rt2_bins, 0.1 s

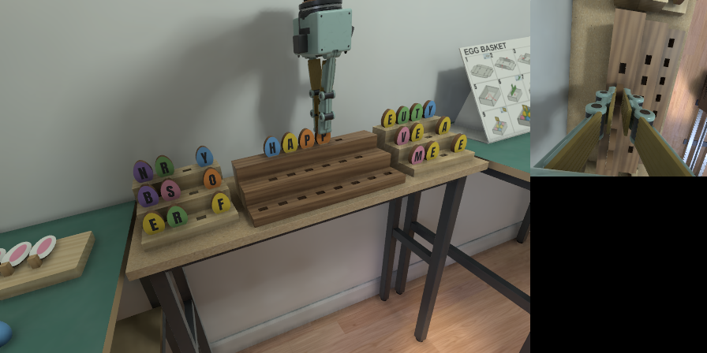R 957 -95 948, 0 0 -100, -100 0 0, 10. Base. Camera 370 234 1144, 86 -24 -44, -32 -94 -11

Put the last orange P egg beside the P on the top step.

0 128 128 128 128 128 128 218 128 128 128
